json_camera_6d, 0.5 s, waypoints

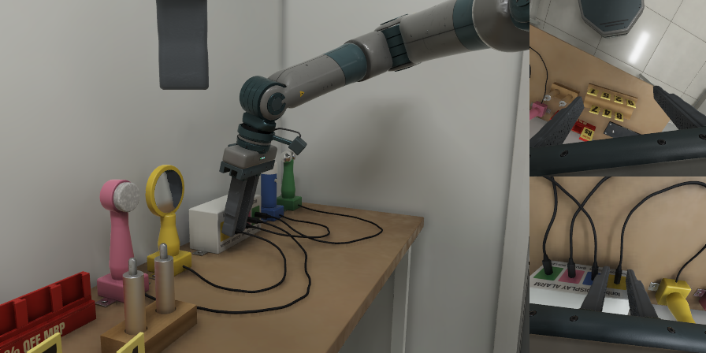R -60 98 938, -23 93 30, -47 16 -87, 31. L -51 -70 315, 0 98 18, 12 18 -98, 128. Base. Camera 325, 0 -98 -19
{"right": {"position": [-0.060, 0.098, 0.938], "rotation": [0.856, 0.335, -0.395, -0.465, 0.164, -0.870], "gripper": 0.031}, "left": {"position": [-0.051, -0.070, 0.315], "rotation": [0.992, -0.023, 0.121, 0.123, 0.183, -0.975], "gripper": 0.128}, "base": [0.000, 0.000, 0.000]}

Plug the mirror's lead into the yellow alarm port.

{"right": {"position": [-0.031, 0.039, 0.910], "rotation": [0.855, 0.336, -0.395, -0.466, 0.163, -0.870], "gripper": 0.065}, "left": {"position": [-0.050, -0.070, 0.315], "rotation": [0.992, -0.023, 0.121, 0.123, 0.184, -0.975], "gripper": 0.128}, "base": [0.000, 0.000, 0.000]}
